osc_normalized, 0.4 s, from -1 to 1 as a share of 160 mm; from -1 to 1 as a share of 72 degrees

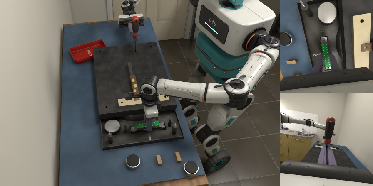R 447 -183 225, 27 96 -6, 96 -27 0, 5. L 561 195 42, 0 0 -100, -27 -96 0, 23. Base. Camera 901 807 1020, -30 -61 -74, -90 43 1

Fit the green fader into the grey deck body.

[0.000, 0.000, 0.000, 0.000, 0.000, 0.000, 1.00, 0.000, 0.000, -0.011, 0.000, 0.000, 0.000, 0.37, 0.000, 0.000, 0.000]
